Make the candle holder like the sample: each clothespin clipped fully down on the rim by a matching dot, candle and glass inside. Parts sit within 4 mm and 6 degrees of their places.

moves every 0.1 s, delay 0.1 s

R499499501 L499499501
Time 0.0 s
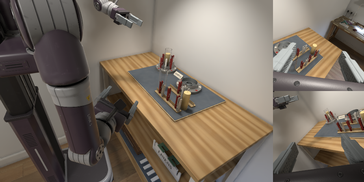C535 R490587364528507596588538471094e466516320 L504549463581533452453489413094e431467482

B500500497
B502500490
B504500479
B506501469
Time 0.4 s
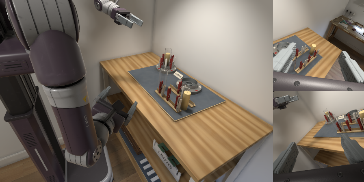C535 R489587362530507595587538470094e465516319 L505549461580533450451489414094e432467482

B507501459
B509501450
B510500442
B511500435
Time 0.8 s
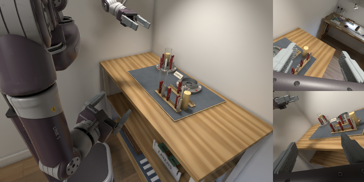C535 R484587353542507590582538458094e456516314 L513549449573533440440489421094e442467479

B512501429
B514501424
B514501421
B514500419
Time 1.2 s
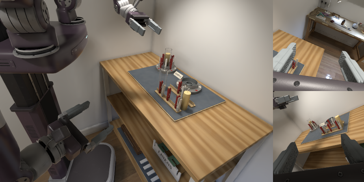C535 R473587338561507579572538442094e437516306 L521549425558533426424489436094e458467471

B514501419
B515501419
B514501423
B513500427
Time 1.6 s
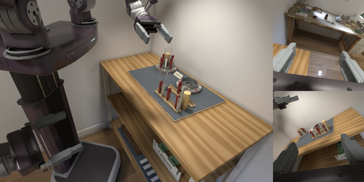C535 R457587324578507562555538426094e415516303 L525549398539533414411489456094e474467457

B512500432
B511501437
B509501445
B508500454
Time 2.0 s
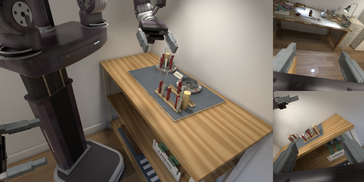C535 R442587317589507546540539417094e395516304 L523549375521533408404489474094e486467443

B507500463
B505501473
B503501484
hold
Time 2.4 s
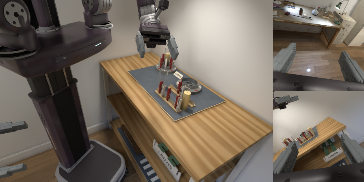C535 R433587314593507536531539413094e385516306 L521549364512533406402489484094e490467434

hold
hold
hold
hold
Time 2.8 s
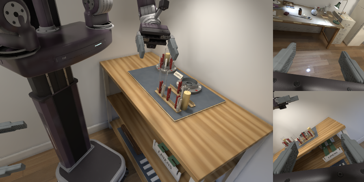C535 R433587314593507536531538413094e384516306 L520549364511533406402489484094e491467433

hold
R500500501 L501500502
R500505501e500506500 L500505502e500506500
R500513502e500514500 L500514501e500514500
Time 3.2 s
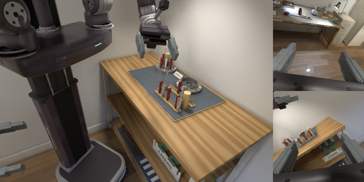C535 R433587314593507536531538413094e384516306 L521549364511533406402489484094e491467433

R500520502e500521500 L500521501e500521499
R500522501e500523500 L500523501e501523499
R501521501e500522500 L500521501e500521500
R501516501e500517500 L500515502e498517502
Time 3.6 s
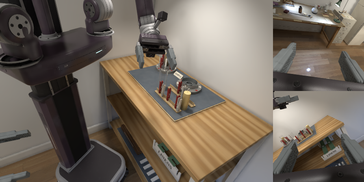C535 R433596314593507536531538413094e384524306 L520559364511533406402489484094e491475433

L500507502e498509502
hold
hold
hold
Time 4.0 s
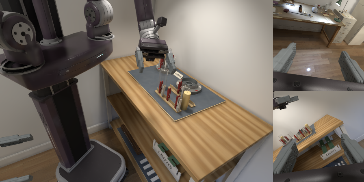C535 R433599314593507536531538413094e384528306 L520561364511533406402489484094e491479433

R500500501
L501500502
L505503505502498501500
L509508509505495502497
L514513514508491504500
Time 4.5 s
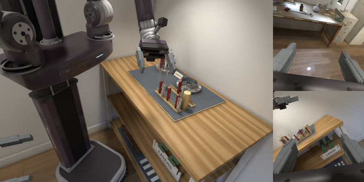C535 R433599314593507536531538413094e384528306 L522563365513535407402488482094e491479433

L519517517510489505500
L521519519511488506500
L522520520511487506495
L522521521512487505500
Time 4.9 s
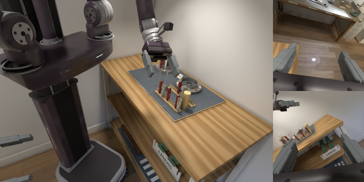C535 R433599314593507536531538413094e384528306 L529570372524549416408484465086e492478434

L521521521512487505500
L521520522512487506500
L521520522512487506496
L522520522513487506500
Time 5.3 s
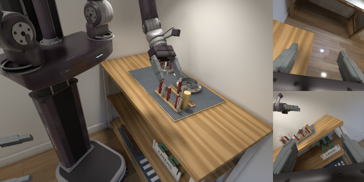C535 R433599314593507536531538413094e384528306 L538579381533564431418483445082e494479435

L521520522513487506500
L521519522512487505500
L520519522512487505496
L521519522512487505500
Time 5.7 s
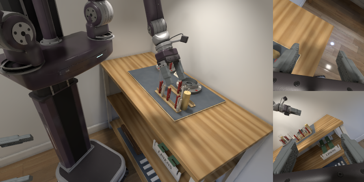C535 R433599314593507536531538413094e384528306 L546588391537578449431486429078e497480434

L521519523512486505497
L520519523512486506500
L520519523512486506495
L522519524510485504500
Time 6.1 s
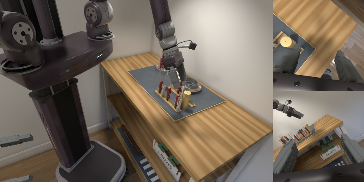C535 R433599314593507536531538413094e384528306 L554597400536588471448493415070e503483431

L523519524508484502493
L523519523505483501500
L523518522502482499494
L523517522500482498500
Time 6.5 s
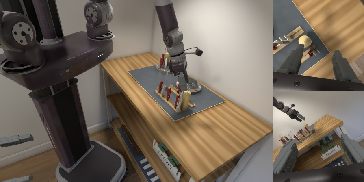C535 R433599314593507536531539413094e384528306 L563606410537592488470500405057e507492431

L521516521499483497497
L516512516499487497500
L512508511500491498500
L506504506500495499500
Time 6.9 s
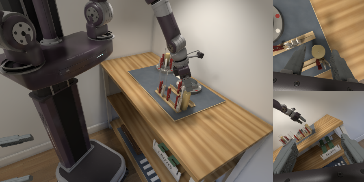C535 R433599314593507536531538413094e384528306 L570612418541591496491500400054e506504435

L502501503500498499500
hold
hold
hold
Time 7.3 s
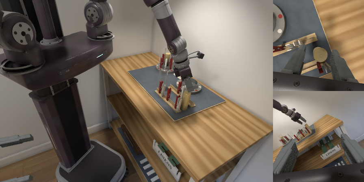C535 R433599314593507536531538413094e384528306 L571613419542591498494500400054e505507435

hold
hold
L500499502
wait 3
L500504497
L501509493
L501515494
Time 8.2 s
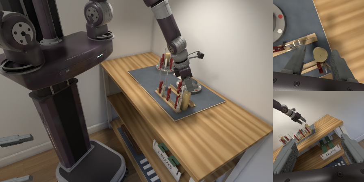C535 R433599314593507536531538413094e384528306 L571613419542591498494500400054e505507435

L500518498
L500518501
L500516502
L499510502
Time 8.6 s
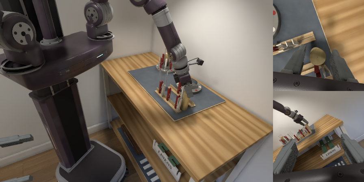C535 R433599314593507536531539413094e384528306 L572621417542591498494500400054e507514434

hold
hold
L500499501500500500482
hold
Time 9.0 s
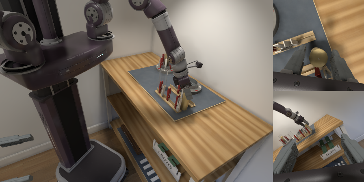C535 R433599314593507536531538413094e384528306 L571623417542591498494500400054e507517434

hold
hold
L500499501500500500494
hold
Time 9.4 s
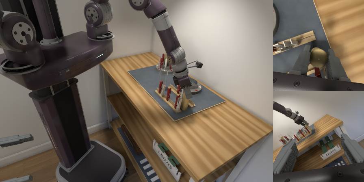C535 R433599314593507536531538413094e384528306 L572623417542591498494500400036e507517434

L499498501
L500490501500500500490
L502481502
L508472507500498500500
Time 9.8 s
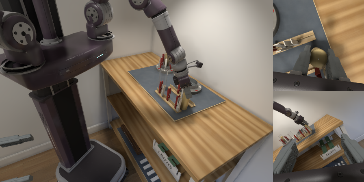C535 R433599314593507536531539413094e384528306 L572622417542591498494500400035e506515434

L517469512500497500500
L528477517500495500500
L538489522500493500500e523499507
L542498524500492500500
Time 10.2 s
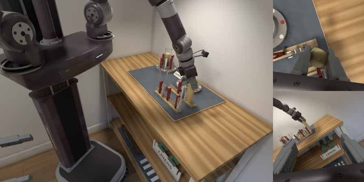C535 R433599314593507536531538413094e384528306 L578611421542591500499500400035e511506435

L541503524500492500500
L536511521500494499500
L529518517500495499500
L517520511500496499500
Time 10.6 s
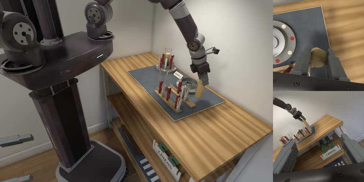C535 R434599314593507536531538413094e384528306 L595613431541591504509500400035e522512439

L507516505
L502509502
hold
hold
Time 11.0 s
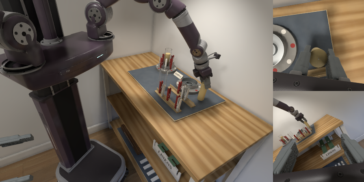C535 R433599314593507536531538413094e384528306 L599620434542591505513500401035e526519440

hold
hold
L499502501
L499504501
L500505501
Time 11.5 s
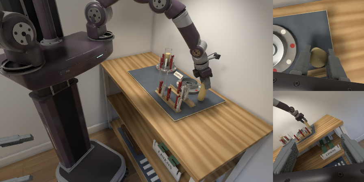C535 R433599314593507536531538413094e384528306 L599621434542591505513500401035e526520440

L500504501
L499505501
L499505501
L499505501
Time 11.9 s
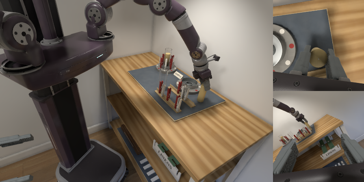C535 R433599314593507536531538413094e384528306 L599623434542591505512500401035e526522440

L500499501
hold
L500499501
hold
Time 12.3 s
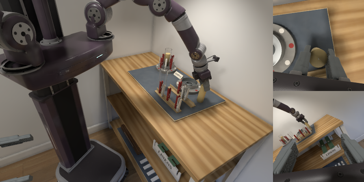C535 R433599314593507536531538413094e384528306 L599624434542591505512500401035e526522440

hold
hold
L500499501500500500511
hold
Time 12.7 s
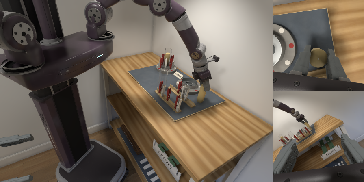C535 R433599314593507536531538413094e384528306 L599624434542591505512500401035e526522440

hold
L499493501
L499484501
L495472503500499500500
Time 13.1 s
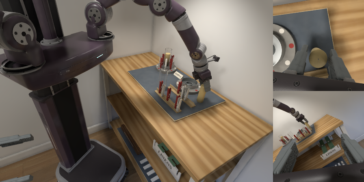C535 R433599314593507536531538413094e384528306 L599623434542591506512500401046e526521440

L490462507500497500505
L480463514500494499500
L470471522500491499506
L462483527500489500500
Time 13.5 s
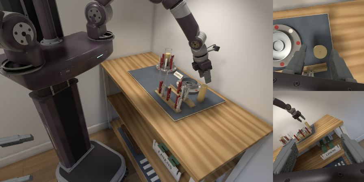C535 R433599314593507536531538413094e384528306 L595609437543590507517500401051e521509441

L458493529500488500504
L457499530501487499500
L456501530501486499504
L456501530500486500500
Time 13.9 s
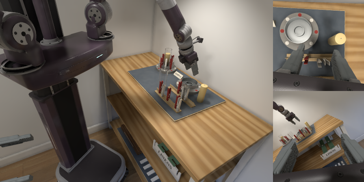C535 R433599314593507536531538413094e384528306 L578604447542589515533500406059e506502445

L456501530500487500503e470493510
L457501530501487500500
L459501528501488500500
L466501523501490500500
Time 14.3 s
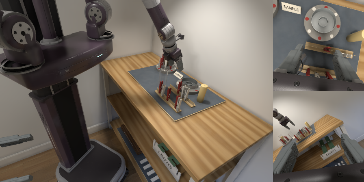C535 R433599314593507536531538413094e384528306 L559604459540589523551499414066e492499449

L475501517501492500500
L486501511500495500500
L494501505500498500503
hold
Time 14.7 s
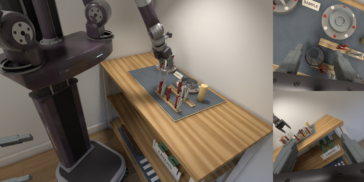C535 R433599314593507536531538413094e384528306 L548604465538588528560499420066e487496451

L500500501
hold
hold
L500502501
L499509501
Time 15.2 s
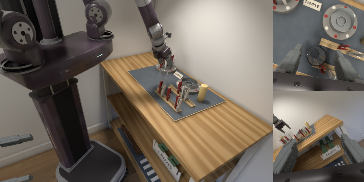C535 R433599314593507536531538413094e384528306 L547604466538588528560499420069e487496451

L499516500500500501500
L500519500
L499519500
L500517501
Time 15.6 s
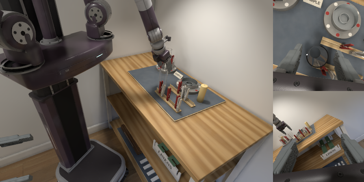C535 R433599314593507536531538413094e384528306 L547610465537588528561500420069e490499450

L500515501
L500509501
hold
hold
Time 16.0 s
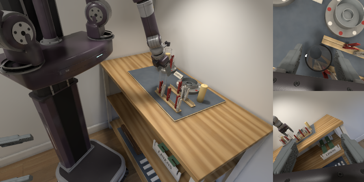C535 R433599314593507536531538413094e384528306 L547617465537588528560500420069e494503450

L499499501500500500481
hold
L500500500
hold
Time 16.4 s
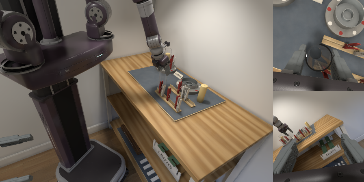C535 R433599314593507536531538413094e384528306 L547616465537588528560500420050e494503450

hold
L501500501500500500494
hold
L500498501
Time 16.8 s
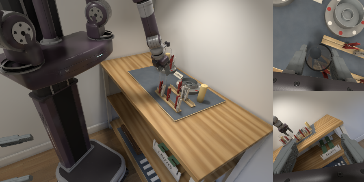C535 R433599314593507536531538413094e384528306 L547616465537588528560500420050e494503450

L500490502500500500490
L500479503500499500500
L497467507500497500500
L494461514500495500500
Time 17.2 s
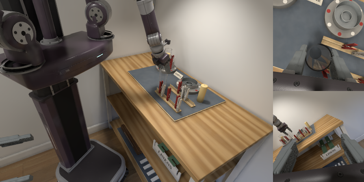C535 R433599314593507536531538413094e384528306 L547612466537588529561500421050e493499450

L488467527500490500500
L482479539500486500500
L479495545501484501500
L479508545501483501500
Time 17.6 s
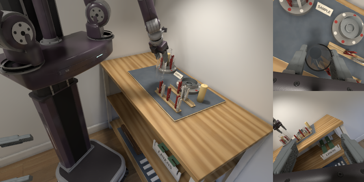C535 R433599314593507536531538413094e384528306 L540599478533588533572499431049e488487456

L483522538501486500500
L488531527500490500500
L492530515500494500500
L496522507
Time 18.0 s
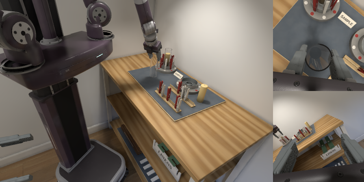C535 R433599314593507536531538413094e384528306 L533607491526589539583500444049e488494460

L498512502
hold
hold
hold
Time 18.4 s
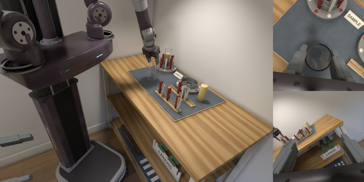C535 R433599314593507536531538413094e384528306 L532613492525588539584500446049e489500461

hold
L500502501
L500504501
L501505501
L501505500
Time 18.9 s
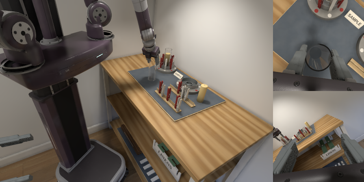C535 R433599314593507536531538413094e384528306 L532614492525588539584500446049e490500461

L500506500
L499506500
L500505501
L500499501
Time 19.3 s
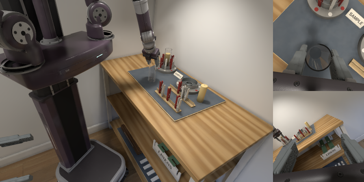C535 R433599314593507536531538413094e384528306 L532616492525588540584500446050e492502461

hold
L501500501
hold
hold
